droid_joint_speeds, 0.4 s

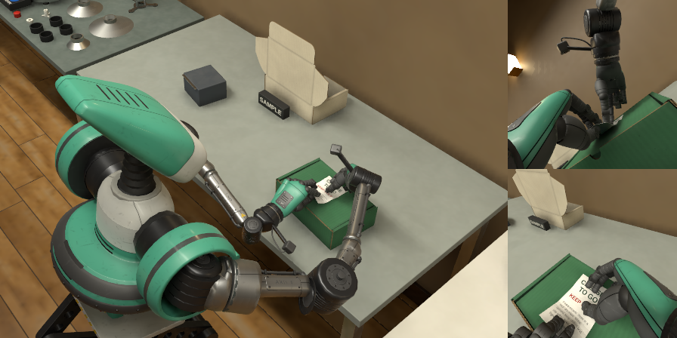R joints 77 27 -67 72 85 -53 27, 627 0 874, -27 51 -82, 94 34 -10, 21, tips 15 28 124, 24 65 125, 7 64 124, -10 40 66, -21 39 60. L joints 73 20 -102 103 -36 -99 98, 559 -1 883, 85 18 -49, -50 0 -86, 0, tips 15 -39 123, 24 -50 125, 6 -50 124, -10 -43 56, -22 -41 51. Torso joints 204. Base. Camera -268 -866 2066, 43 60 -68, 82 -58 1

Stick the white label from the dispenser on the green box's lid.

[0.00, 0.00, 0.00, -0.01, 0.00, 0.00, 0.00, 0.75, 0.000, 0.000, 0.000, 0.000, 0.000, 0.000, -0.002, 0.006, 0.003, 0.000, 0.000, 0.000, 0.000, 0.000, 0.000, 0.00, 0.00, 0.00, 0.00, 0.00, 0.00, 0.00, 0.99, -0.004, 0.023, 0.006, 0.003, -0.018, 0.004, 0.001, -0.015, 0.005, 0.000, 0.000, 0.000, 0.000, 0.000, 0.000, 0.000, 0.000, 0.000, 0.000]
